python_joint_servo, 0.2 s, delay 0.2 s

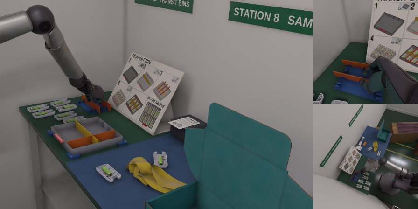R joints 1 76 22 72 -33 -11 47, 708 237 48, 4 57 -82, 100 -8 0, 4, tips 15 33 124, 16 60 125, 6 44 74, -10 40 66, -22 39 60. Torso joints 834. Base. Camera 36 -1185 651, 56 74 -37, 81 -59 5
arm.servo_j([0.020, 1.328, 0.384, 1.254, -0.573, -0.186, 0.825])
arm.gripper.move(0.004)
arm.move_thumb(0.015, 0.033, 0.124)
arm.move_index(0.016, 0.060, 0.125)
arm.move_middle(0.006, 0.044, 0.074)
arm.move_ring(-0.010, 0.040, 0.066)
arm.move_little(-0.022, 0.039, 0.060)
torso.move(0.834)
base.move(0.000, 0.000, 0.000)

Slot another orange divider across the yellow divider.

arm.servo_j([0.019, 1.350, 0.383, 1.238, -0.575, -0.192, 0.821])
